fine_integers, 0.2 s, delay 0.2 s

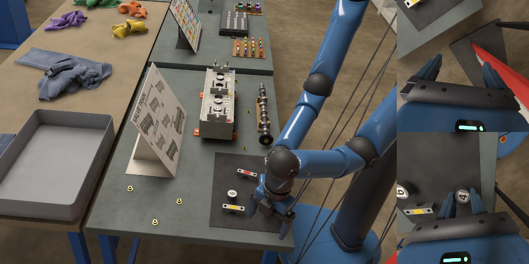R 458 149 31, 0 0 -100, -95 32 0, 35. L 573 349 209, 2 0 -100, -55 83 -1, 94. Base. Camera 947 931 1057, -21 -75 -63, -97 24 4
45799,14947,3097,18251,-25560,27,3466,57335,34881,20853,-8994,29927,-66,9400,0,0,0

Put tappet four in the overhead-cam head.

45901,14817,3282,18262,-25570,29,2404,57347,34886,20827,-8994,29927,-65,9400,1,-1,0
